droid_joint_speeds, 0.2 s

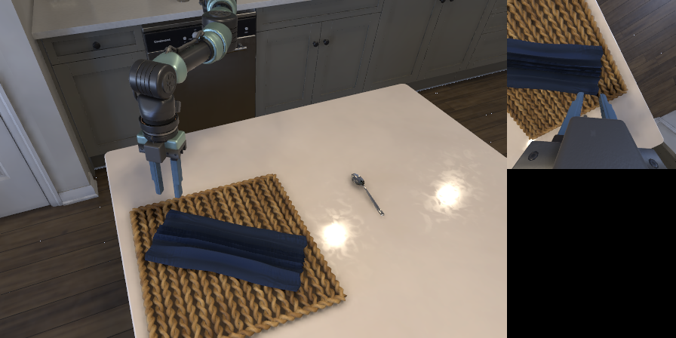R joints 12 96 86 33 -89 -91 -10, 597 -296 110, 9 -6 -99, -58 -81 0, 30. Torso joints 574. Camera 1150 -335 666, -67 28 -69, 38 93 1

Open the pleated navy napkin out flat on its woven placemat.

[0.02, 0.01, 0.03, -0.04, -0.03, 0.01, 0.02, 0.62, -0.098]
